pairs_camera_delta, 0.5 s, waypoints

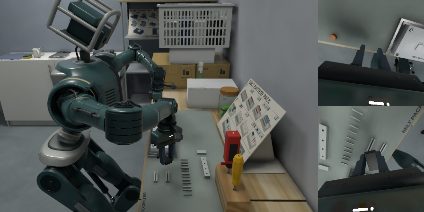R 29 197 967, 1 93 37, -82 22 -53, 28. L -5 30 1380, 2 93 37, -3 37 -93, 32. Base. Camera 643, -1 -92 -38

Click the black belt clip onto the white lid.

R: position x=-5 y=-49 z=+117 rotation rx=+0.3 ry=+15.2 rz=+5.7 grip=-28 | L: position x=-9 y=-27 z=+112 rotation rx=+0.5 ry=-0.5 rz=+0.1 | base forward=+0 left=+0 turn_left=+0.0
